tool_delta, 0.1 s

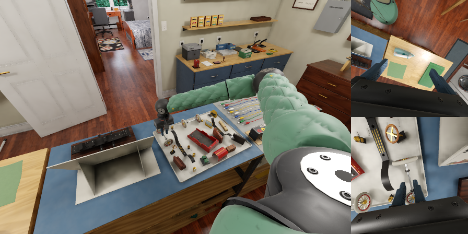R -66 719 662, 0 100 0, -89 0 -47, 20. L -766 134 -104, 0 100 0, -83 0 -56, 110. Base. Head -34 41. Camera 790, 0 66 75, 100 0 0

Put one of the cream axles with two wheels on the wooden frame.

R497501511500500500500 L500500500 B500500500
